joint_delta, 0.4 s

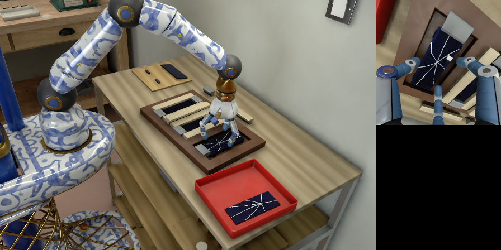R joints 30 35 -3 91 3 54 -126, 484 -271 888, -1 1 -100, -1 100 1, 81, tips 0 -49 147, 42 24 146, -42 24 147. Torso joints 486. Base. Camera -147 -930 1592, 48 64 -59, 81 -58 3

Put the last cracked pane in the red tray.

R502517502508500475500501t500500500i500500500m500500500
